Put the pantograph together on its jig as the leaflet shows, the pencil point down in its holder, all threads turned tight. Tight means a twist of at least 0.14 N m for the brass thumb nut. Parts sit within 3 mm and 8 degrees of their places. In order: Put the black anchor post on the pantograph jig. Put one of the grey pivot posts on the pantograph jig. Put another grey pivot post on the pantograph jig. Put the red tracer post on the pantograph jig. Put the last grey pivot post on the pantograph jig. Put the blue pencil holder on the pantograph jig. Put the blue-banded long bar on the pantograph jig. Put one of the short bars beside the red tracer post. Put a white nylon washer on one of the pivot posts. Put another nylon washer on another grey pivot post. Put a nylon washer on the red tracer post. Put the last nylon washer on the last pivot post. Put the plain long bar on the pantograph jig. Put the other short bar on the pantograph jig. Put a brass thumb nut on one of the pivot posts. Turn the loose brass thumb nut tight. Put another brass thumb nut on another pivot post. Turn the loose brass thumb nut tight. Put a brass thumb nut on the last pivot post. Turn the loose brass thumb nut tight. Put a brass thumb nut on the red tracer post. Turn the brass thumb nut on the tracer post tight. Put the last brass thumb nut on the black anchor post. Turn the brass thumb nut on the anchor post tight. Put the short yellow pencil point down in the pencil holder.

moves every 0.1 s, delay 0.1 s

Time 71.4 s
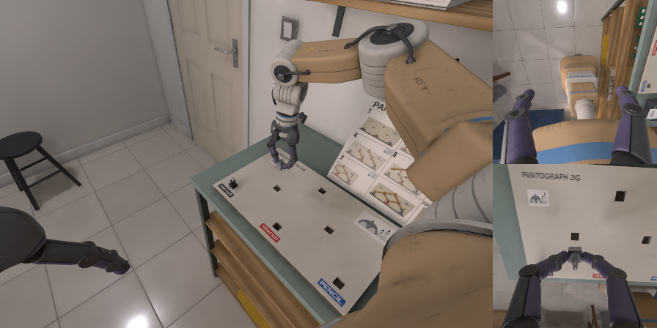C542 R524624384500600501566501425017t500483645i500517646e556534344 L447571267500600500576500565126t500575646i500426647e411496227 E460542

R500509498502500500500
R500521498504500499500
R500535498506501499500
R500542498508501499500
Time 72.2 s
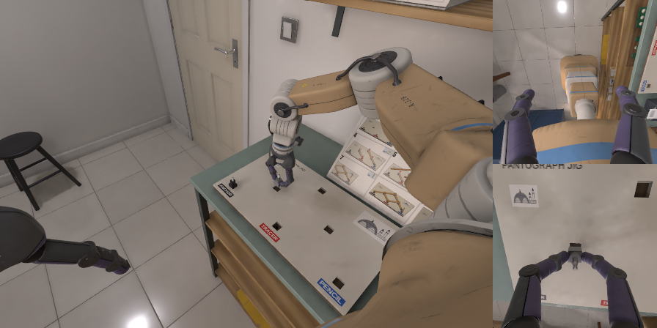C542 R524645384502599513565508424017t500483645i500517646e556545344 L447571267500600500576500565126t500575646i500426647e410496227 E460542

hold
R500498498
R500499498
R500503499
R500505499
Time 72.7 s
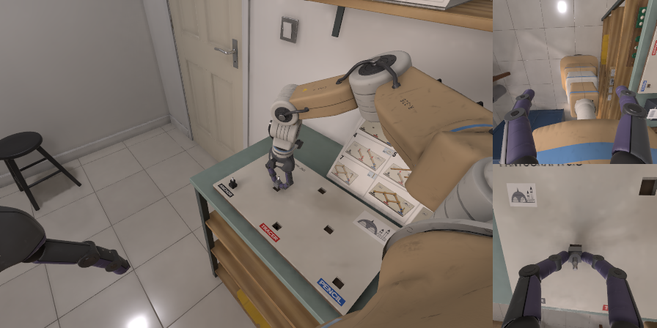C542 R524646385501599513565509424017t500483645i500517646e556546344 L447571267500600500576500565126t500575646i500426647e410496228 E460542

R500505499
R500503498
R500500497
R500498496
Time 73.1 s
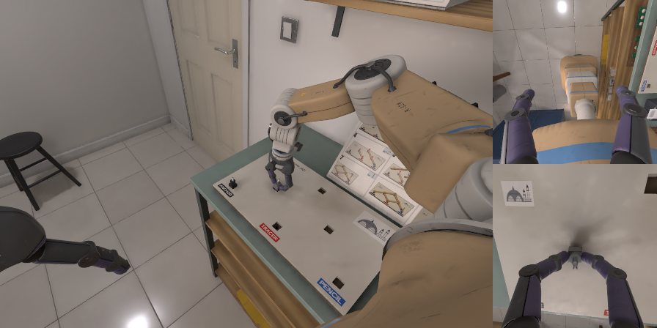C542 R524649385502599513565509424017t500483645i500517646e556547344 L447571267500600500576500565126t500575646i500426647e410496227 E460542

R500498496
R500498496499500499500
R500500498496500500500
R500501500494500500500
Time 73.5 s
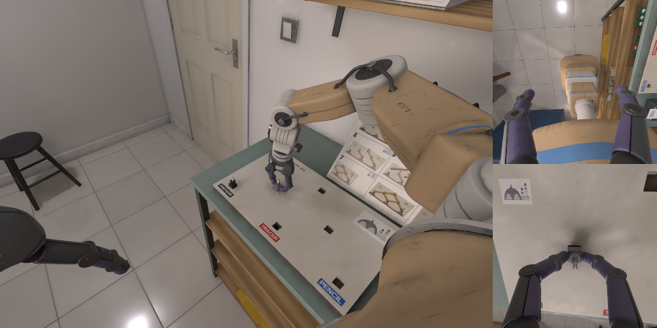C542 R524648384502599512565508424016t500483645i500516646e555547344 L447571267500600500576500565126t500575646i500426647e410496228 E460542

R501502502492499500500
R501503502491499501500
R500502500494500501500
R500499499
